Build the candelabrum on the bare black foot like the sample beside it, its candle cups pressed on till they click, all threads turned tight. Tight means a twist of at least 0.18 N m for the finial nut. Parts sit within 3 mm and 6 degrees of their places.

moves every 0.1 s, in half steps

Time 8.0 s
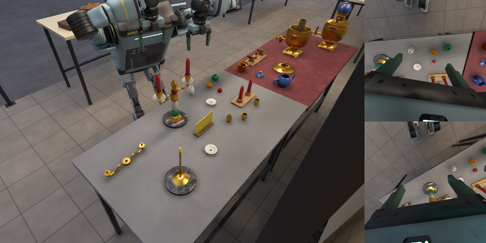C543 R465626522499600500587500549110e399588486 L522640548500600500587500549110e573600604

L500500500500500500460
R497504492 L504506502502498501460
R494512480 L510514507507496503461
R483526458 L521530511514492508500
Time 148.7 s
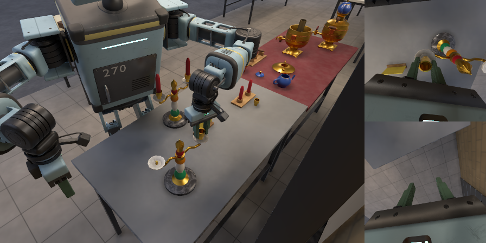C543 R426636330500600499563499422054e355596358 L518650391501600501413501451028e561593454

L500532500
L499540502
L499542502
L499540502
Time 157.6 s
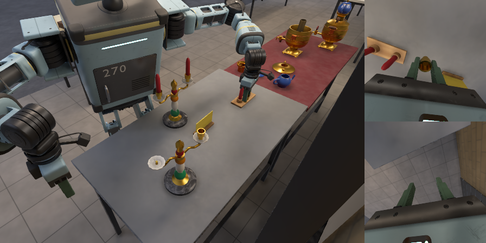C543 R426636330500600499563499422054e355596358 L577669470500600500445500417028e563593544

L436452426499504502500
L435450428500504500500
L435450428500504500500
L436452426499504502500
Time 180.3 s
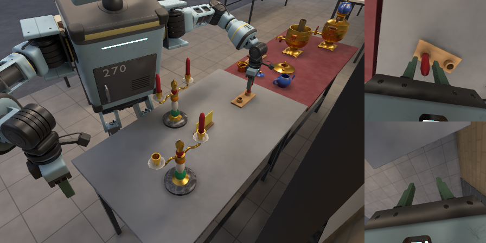C543 R426636330500600499563499422054e355596358 L597686521500600501449501414039e543600566

L500504500
L500500500
L500500500500500500473
hold
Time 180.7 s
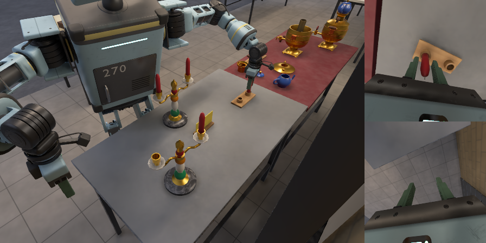C543 R426636330500600499563499422054e355596358 L598687521500600501449501414026e543600566

L500500500
hold
L500498500
L500484500500500500492
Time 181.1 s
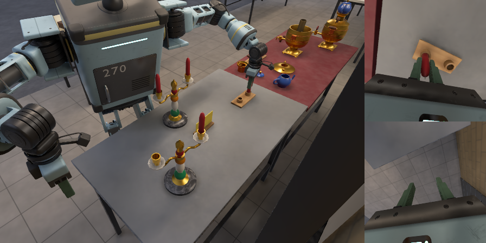C543 R426636330500600499563499422054e355596358 L598686521500600501449501414019e543600566

L500466500
L497450497
L493442486e487498510
L480448456e497498503
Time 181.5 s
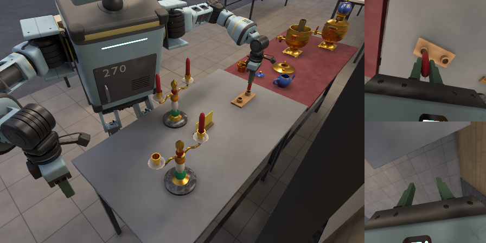C543 R426636330500600499563499422054e355596358 L596675519501600501449501414019e541599568

L466458428e513498490
L458464412499500502500e522496484
L454464406e530498476
L452464405e534498473
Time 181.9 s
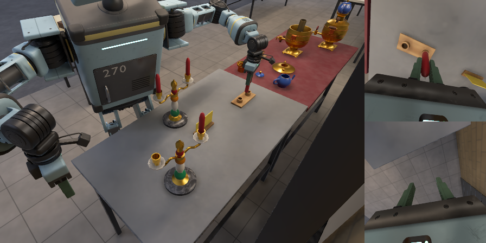C543 R426636330500600499563499422054e355596358 L587667500500600500449501414019e545598564

L452464405
L453464408
L451464407
L452464405
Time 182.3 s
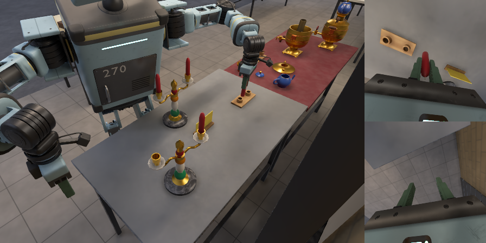C543 R426636330500600499563499422054e355596358 L576659480500600500449501414019e554596556

L452464405
L454464406
L453464408
L449464408
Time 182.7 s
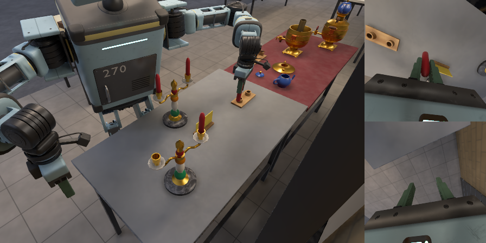C543 R426636330500600499563499422054e355596358 L565652460500600501449501414019e565593539

L445464411
L442464414e536470407
L438462416e528466401
L435462419
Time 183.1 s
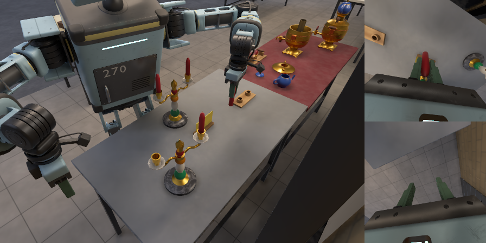C543 R426636330500600499563499422054e355596358 L552644442500600501449501414019e573588519

L431464422
L428464425
L425464426
L424464430e490464398
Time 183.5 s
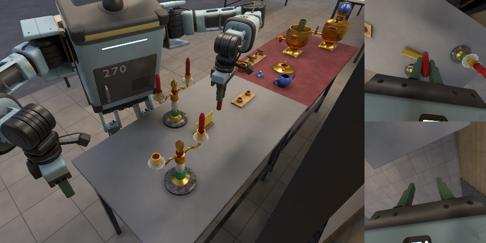C543 R426636330500600499563499422054e355596358 L536636426500600501449501414019e574582496

L422464429e483464399
L422464429e474462399
L423468427
L423470425
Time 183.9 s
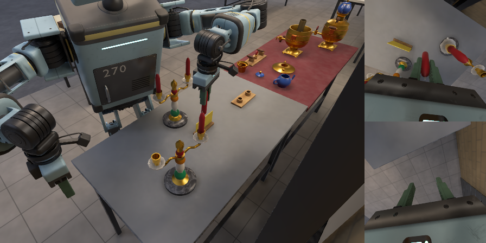C543 R426636330500600499563499422054e355596358 L519628411500600501448501414019e569574474

L424476423
L428482421e447482407
L429488417e439482410
L430494415498498499500
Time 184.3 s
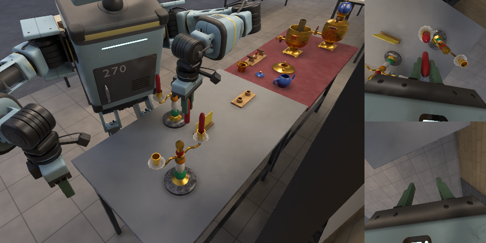C543 R426636330500600499563499422054e355596358 L503625394500600501449501414019e557570453

L431498413
L434502412
L436506411e420504428
L438508412e415504435
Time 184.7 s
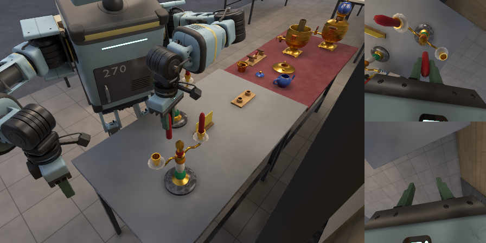C543 R426636330500600499563499422054e355596358 L488626375500600501449501414019e540571436

L443506416
L457506438
L474504460
L489502480
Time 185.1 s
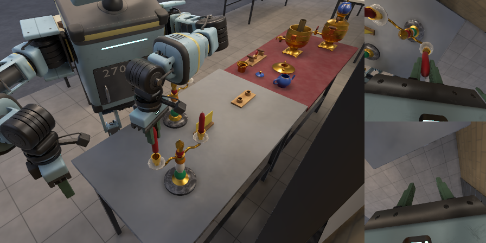C543 R426636330500600499563499422054e355596358 L479627363500600501449501414019e525573426

hold
hold
hold
hold
L501510498
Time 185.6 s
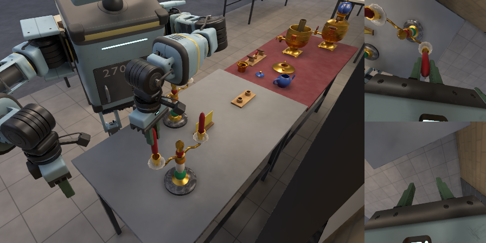C543 R426636330500600499563499422054e355596358 L479627363500600501449500414019e524573426

L502520496
L502524496
L501520498
L500520500
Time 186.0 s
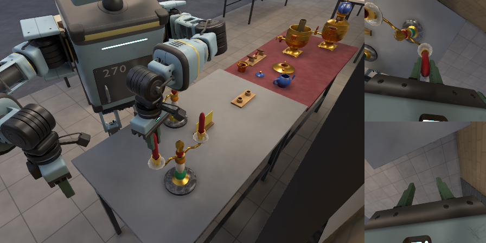C543 R426636330500600499563499422054e355596358 L480632362500600501449501414019e524576425

L500520500
L500520500
L500518500
L500518500
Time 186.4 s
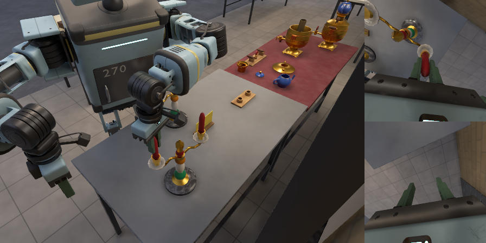C543 R426636330500600499563499422054e355596358 L480636363500600501449500414019e525578425

L500516500e500500500
L500510500
hold
hold
hold
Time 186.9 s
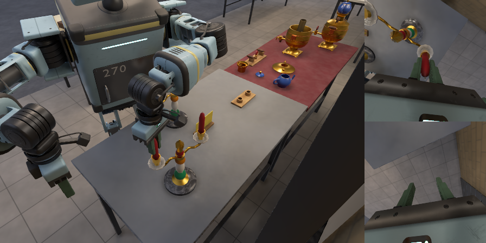C543 R426636330500600499563499422054e355596358 L480637363500600501449500414019e525578425

L500504500500502500520
hold
hold
hold
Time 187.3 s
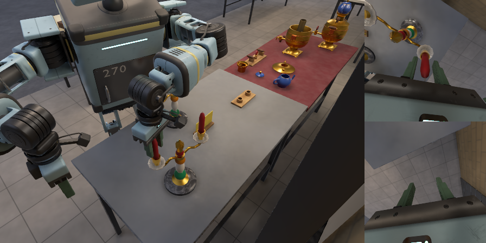C543 R426636330500600499563499422054e355596358 L480637363500600501449500414039e525578425

L500492500
L500480500
L500458500
L500436500
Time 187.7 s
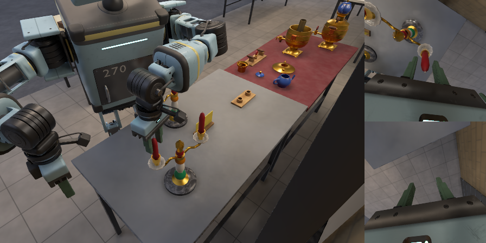C543 R426636330500600499563499422054e355596358 L480631363500600501448500414039e525576425

L500424509
L498424525e508454517
L498430549
L497440571
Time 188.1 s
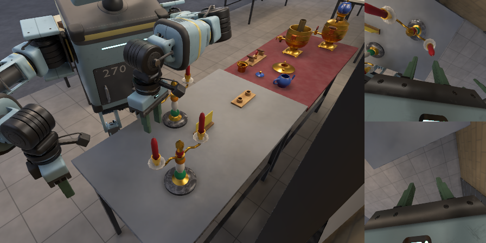C543 R426636330500600499563499422054e355596358 L480615370500600500448500414039e527567429

L497450582
L496452583
L496460568e531468535
L496472549
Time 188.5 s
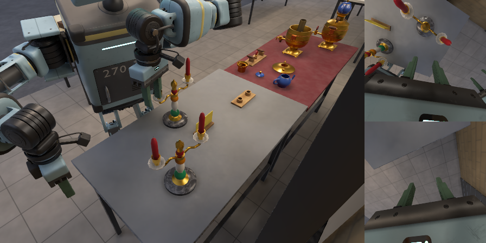C543 R426636330500600499563499422054e355596358 L479606386500600500448500414039e536560437

L499486528502498501500
hold
hold
hold
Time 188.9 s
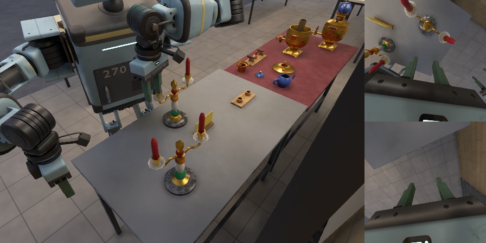C543 R426636330500600499563499422054e355596357 L479605388500600500449500414039e537559439

hold
hold
hold
L500500500
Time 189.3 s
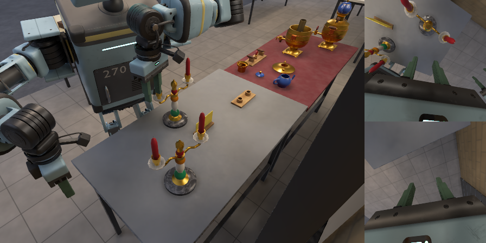C543 R426636330500600499563499422054e355596357 L479605388500600500449500414039e537559439

hold
hold
hold
hold
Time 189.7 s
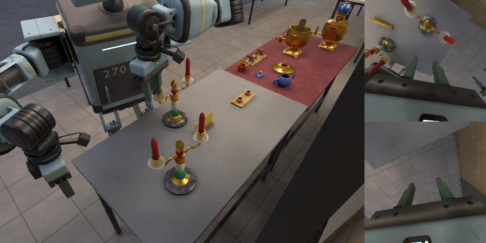C543 R426636330500600499563499422054e355596357 L479605388500600500449500414039e537559439

done
